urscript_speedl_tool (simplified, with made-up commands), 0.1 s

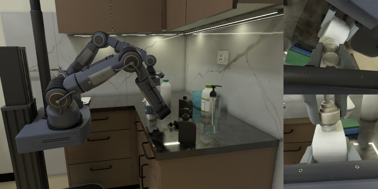R 49 343 1118, -20 21 96, 98 0 21, 48. L 49 279 1120, 0 100 0, -80 0 -60, 32. Base. Camera 411, -1 22 97, 100 3 0

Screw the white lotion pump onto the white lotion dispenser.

right: speedl(in_tool([0.003, -0.004, 0.004, 0.00, 0.00, 0.00]), a=5)
right: rq_move(158)
left: speedl(in_tool([0.045, -0.007, -0.001, 0.00, 0.00, 0.00]), a=5)
left: rq_move(255)
set_base([0.000, 0.000, 0.00])
